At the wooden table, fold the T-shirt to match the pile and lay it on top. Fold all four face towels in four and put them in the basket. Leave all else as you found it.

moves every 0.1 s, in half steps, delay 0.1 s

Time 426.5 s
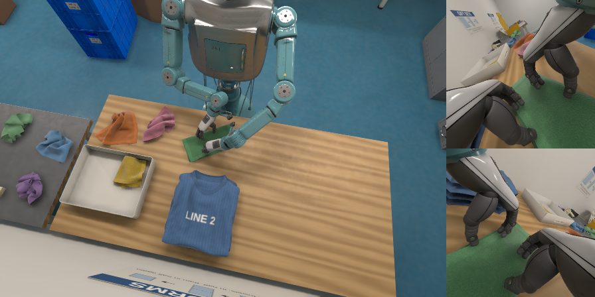C568 R480792387509599486416500445051t515514625i521580625m504580625e437749449 L488792368497599517599500517051t515486624i521420625m504419625e565718402

hold
R500502500 L500502500
R500504500 L500504500
R500508500 L500508500
R500510500 L500510500
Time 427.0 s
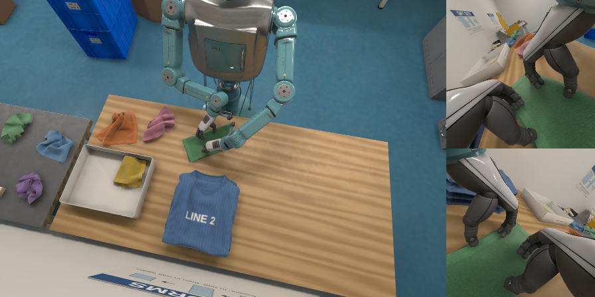C568 R480792387509599486416500446052t515513625i521580625m504580625e437749449 L488792368497599517599500517051t515486624i521420625m504419625e565719402

R500512500 L500512502
R500512500 L498512502
R500512500 L498512500
R500512500 L500510500
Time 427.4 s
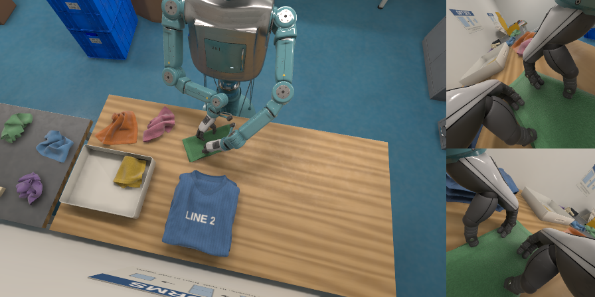C568 R480794387509599486416500446052t515513625i521580625m504580625e437749450 L488794368497599516599500517051t515486624i521420625m504419625e564720403

R500512502 L500512502
R500514502 L500514502m501500500
R500500500 L500498500
Ri500501500
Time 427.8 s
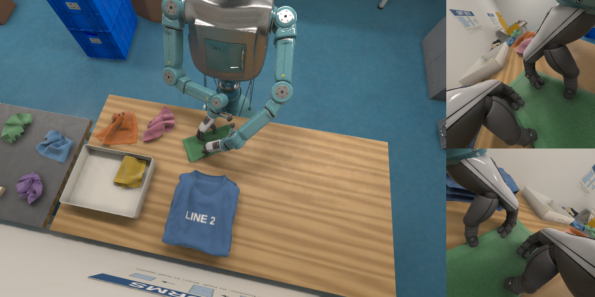C568 R480796387509598485416499446052t515513625i521580625m504580625e438750450 L487796368497599516599501517052t515487624i521420625m504420625e563721403

Lm500499501
R500502500m501500501
hold
hold
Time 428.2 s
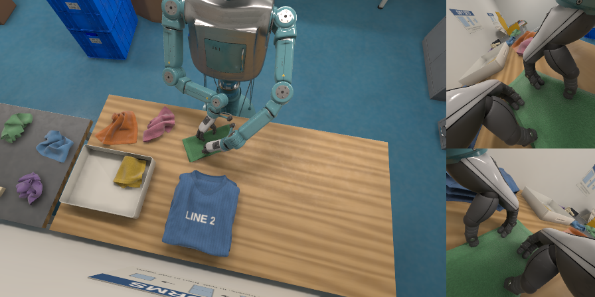C568 R480795387509599486416500446052t515513625i521580625m504580625e438750450 L487795368497599516599500517052t515487624i521420625m504420625e564721403

Rt500500499 L500504500
R502504500
R502506500m500501500 L500504502
L500506502
hold
R500506500
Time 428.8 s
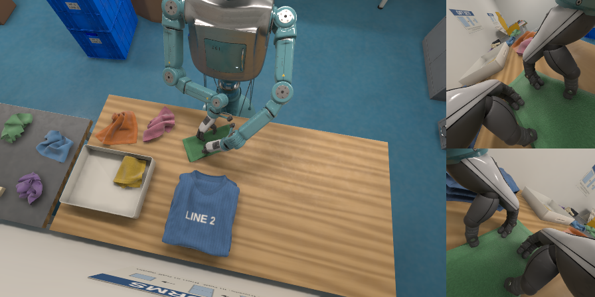C568 R480795387509599485416499446052t515513624i521580625m505580625e438750450 L487795368497599516599500517052t515487624i521420625m504420625e564721403

Rt500505500i500497500m500499500 L500506502t500496500i500503500m500501500
Rt501516499i500490499m500495499 L500508502t501485498i500509499m500505499
R500506500t502527495i499483497m500491498 Lt502475495i499516497m500508498
Rt502527494i499482496m500489498 Lt502475495i499516497m500509499
Rt501520495i499486497m500490499 Lt501482495i499513497m500509499
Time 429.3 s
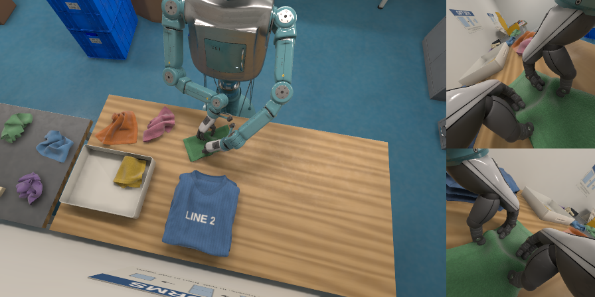C568 R480796387509599485416499446025t516531622i521569624m505575623e438750450 L487796368497599516599500517027t516470622i521431624m504425623e564721403

R500506502t500505499i500494499m500493500 Lt500495499i500506499m500506500
Rt499496502i500499501m500496501 L502506500t499503502i500502501m500504501
R502506502t499494502i500500501 Lt499506502i501500501
Rt499493503i500502502 Lt499506502i500499501
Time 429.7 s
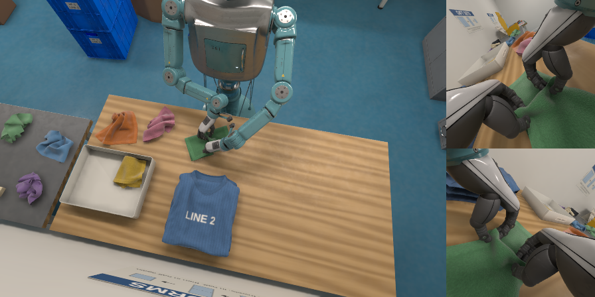C568 R480796387509599485416499446011t517538620i520562623m505567623e438750450 L487796368497599516599500517014t517463621i520437624m504432623e563721404

Rm499499501 L504508499t499505502m500501501
Rt499495502 Lt499504502i500498501
Rt499493502i501505501m500502502 Lt499506502i500495501m500498501
Rt499489502i501508501m500505502 Lt499509501i500492501m500496501
Rt499489501i501509500m500505501 Lt499510501i500492501m500495501
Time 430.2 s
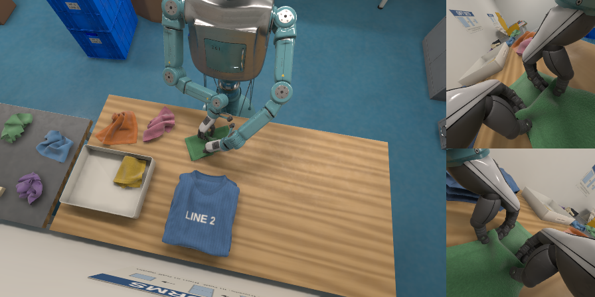C568 R480796387509599485416499446018t516532623i521564625m504567624e438750450 L487796368497599516599501517020t516469623i521436624m505432624e563722404

R500508500t499489501i500508500m500506501 Lt499510501i501493501m499495502
Rt499491500i500506500m500506501 Lt499508501i501494501m499495502
Rm500506502 Lt499507501m499495502
R498506500t500494500i500503501m499506502 L502508500t500506500m499494502
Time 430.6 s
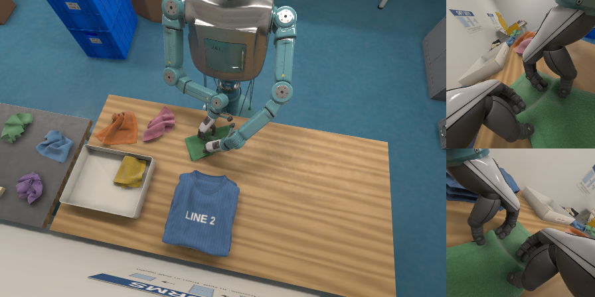C568 R480796387509599485416499446033t515523624i521572625m504570624e438750450 L487796368497599516599501517033t515477624i521428625m504430624e563721404

Rt500499501i500501501m500503502 L502506500t500497500i500502500m500498501
Rt501514498i500493499m500498500 Lt501488498i500508499m500502500
R498508500t502529493i499483496m500493499 Lt502477495i499514497m500505499
Rt504541484i499475492m500488497 L502508500t502471491i499518495m500509498
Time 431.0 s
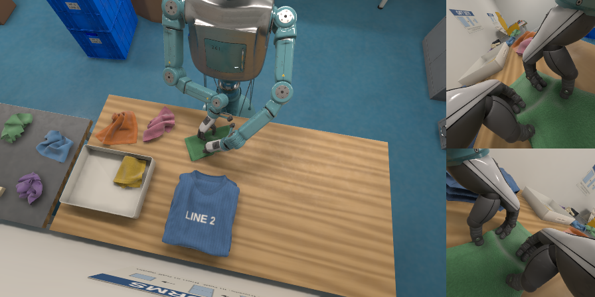C568 R480796387509599485416499446035t515521624i521573625m504571624e438750450 L487795368497599516599500517033t515477624i521429626m504429624e563721403

Rt504533485i499478492m500487496 Lt503471488i499519493m500511497
Rt502519492i500485495m500490498 Lt501482493i500513496
Rt501512495i500489497m500493499 Lt500489497i500510498m500505500
Rt500506499i500493499m500496500 L502506500t499495499i500506499m500502501
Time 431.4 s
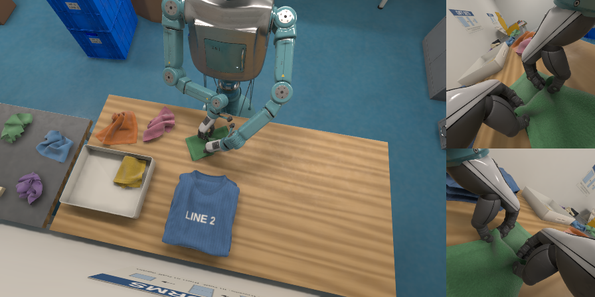C568 R480796387509599485416499446004t517543620i521561623m504563623e438750450 L487796368497599516599500517007t517459620i521438623m504437623e563722404

R502508502t499502500i500495499 L502508500t499498500i500505499
Rt499499501i500497500m500497500 Lt499500501i500504500
Rt499498501i500498500m500498500 Lt499501501i500503500m500501501
R500506502t498495502i500500501m500499501 Lt498504501i500501500m500500501
Rt498492502i500504501m500503501 Lt498505502i500499501m500497502
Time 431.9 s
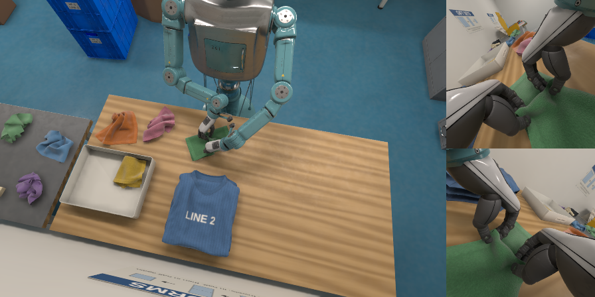C568 R480796387508599485416499446007t517540622i521561624m504563624e438750450 L487796368497599516599501517009t517462623i521439625m504438624e563722404

R500508502t499500501i500499500m500500501 Lt499499500i500503499m500499501
Rt500508498i500495499m500498500 Lt499492498i499506498m500501500
Rt501514495i500491497m500496499 Lt500490497i499507498m500502500
Rt502522490i499485494m500492497 Lt501482494i499512496m500505499
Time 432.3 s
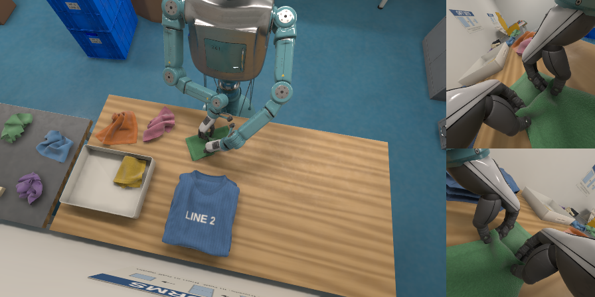C568 R480796387509599485416499446007t517539623i521560625m505563624e438750450 L487796368497599516599501517009t516463623i521440625m504437624e563721404

Rt502526487i499482492m500490496 L504508499t502473487i499519492m500508497
Rt503530484i499479491m500489496 Lt504467482i499523489m500511496
Rt504531483i499478490 Lt504467481i499524489m500511496
Rt503531482m500490496 L504508499t504467481
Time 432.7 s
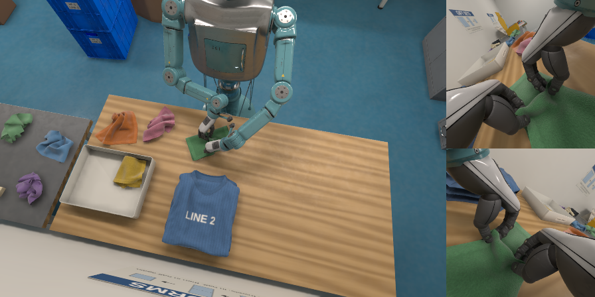C568 R480796387509598485416499446002t518542622i525558624m504560623e438750450 L487796368497599516599501517004t517460622i521441624m504440623e563722404

Rt502532482m500489496 Lt503467481i498525488m501510496
Ri497477489 Lt503466481
Lm500510496
R499510504t504532481i498476489m501489496 L504510499i499526488m500510496
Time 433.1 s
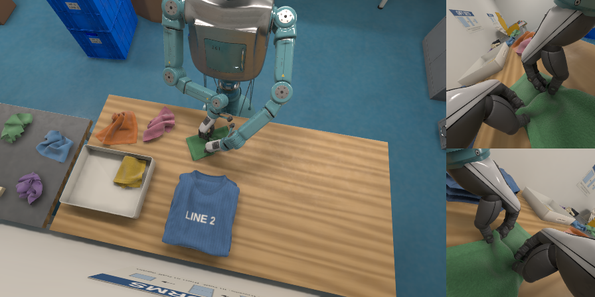C568 R480796387509598485416499446001t517543622i522559624m504559623e438750450 L487796368497599516599501517003t517459622i520441624m505441623e563722404

R500510502
Rt503533481i496476489m501489495
Lt504465480m500511496
hold
Ri497475488m501488495 Li498526487
Li498527487
Li498527487
hold
R500504502 L506504499
R499494504 L506494499
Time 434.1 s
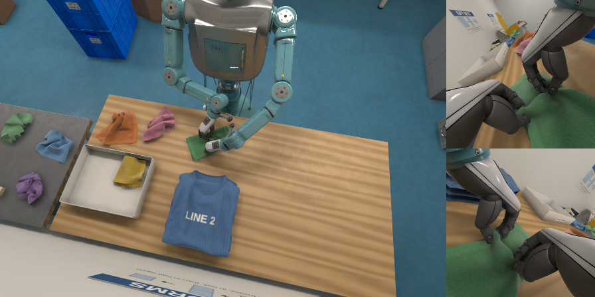C568 R480796387509598485416499446001t517543622i523559625m504559624e438750450 L487796368497599516599501517003t517460623i522441625m504442624e563722404

R499478504 L505478497m501511495
R499460504502500500500t504534480 L505458495t504464479
R498450502i497475488 L504448497
R498448500502500500500 L504446497
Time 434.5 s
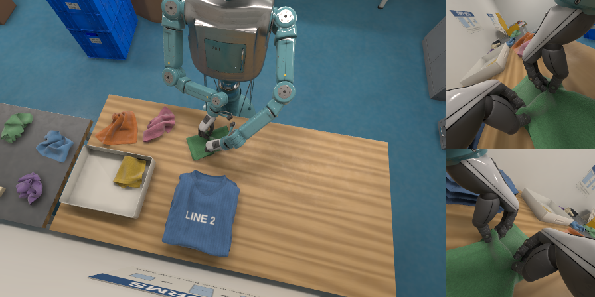C568 R480791387509599486416500446001t517542622i523559625m505558624e437749450 L488791368497599517599500517003t517460623i522441625m504442624e566719402

R498448500 L503446495502498498500
R498446500502498500500e494484481 L501444496502496500500e514462489
R504446499500496500500m500488495e472452452 L502446498500496500500
R502448500500496500500e452408422 L502446498
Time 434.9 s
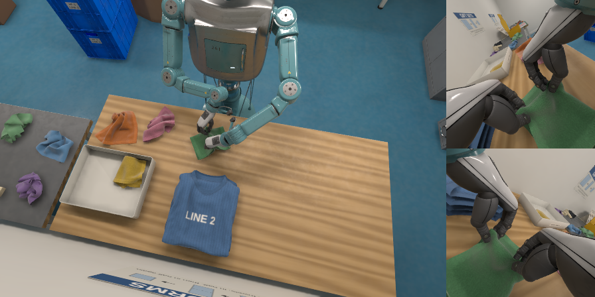C568 R480780387510599487416501445001t517542622i522559625m505558624e437747447 L488780368498598517598499518003t517460623i522441625m504442624e570712400

R494450499500496502500i498474488e451398428 L502448498500496500500
R490450500502492502500e466422454 L502446498500490502500
R494448499502486502500t504535480i498474487e472442471 L504444499498484502500
R493446495500480502500i498473487e469442478 L505444497498478502500
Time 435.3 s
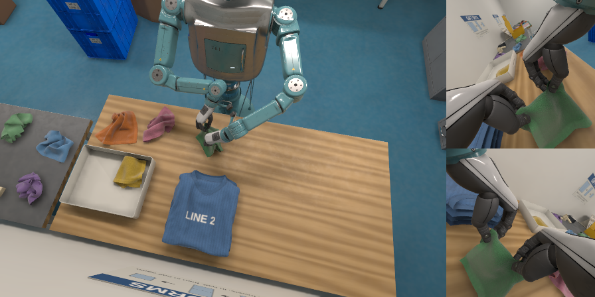C568 R479769387509599486419499442001t516542623i521559625m504557624e428729434 L488769368496599517598500522003t517460623i522441625m504442624e574705398

R488446490499476504500e464438481 L505444497497476505500
R486448489499474504500t504535479m501488494e460436485 L506448499497474505500
R486454489499472504500t504536479e462444491 L506452499497472505500
R487460488497472505500m501488494e465456499 L506456499497472505500
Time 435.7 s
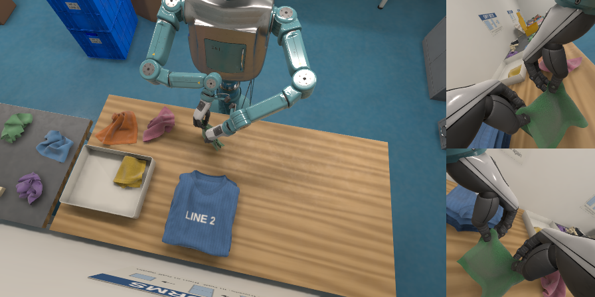C568 R477757385509599487429497429001t517542623i522559625m504557624e421716429 L489758368491599514593503538003t516460623i522441625m504442624e580696398

R487466488495474505500 L506464499497474505500
R487468488495474503500 L504468501495474505500
R487472488495472503500i497472486m501488494 L504472501495472505500
R487474486495472505500 L502472502495472505500
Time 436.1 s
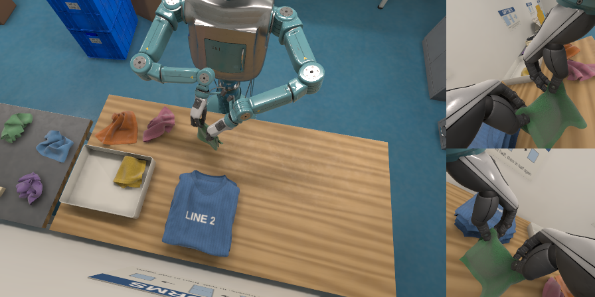C568 R475750383509599485445492417000t518543623i522559626m504557624e414709430 L490750368486599509583507555003t516460623i522441625m504442624e584689399

R489476486495474505500m501488494 L502476502495472503500
R489476486493474505500 L503478504493472504500
R489480486493472504500 L503480504493472505500
R487482484495472503500 L501482504495474503500
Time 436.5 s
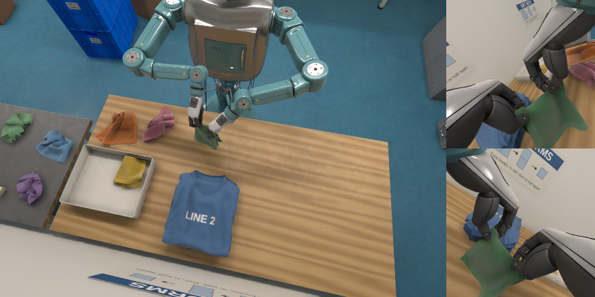C568 R472744380508598483462487408000t519543623i522560626m504556624e408704432 L490744368482598501570513570003t515459623i522441625m504441624e587687400

R486482482495472503500 L498484502495474503500
R486484482494472501500 L498484502494472501500e487496496
R489486484492472502500 L499484504494472501500e483494495
R491486484492474502500i497471486 L499486504492472502500e483498495
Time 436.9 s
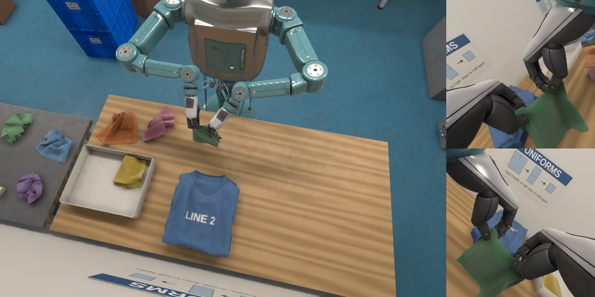C568 R470741377510598481482483403000t520543623i522560626m504555624e401702436 L490740369480598493554518582003t514459622i522442625m504441624e586688399

R493488483492474502500 L499488504492472502500
R493488483490472502500 L499488504492474502500t507465480m501513494
R493490485490474502500 L499490506492476502500
R495492487492478502500 L499492506492478502500
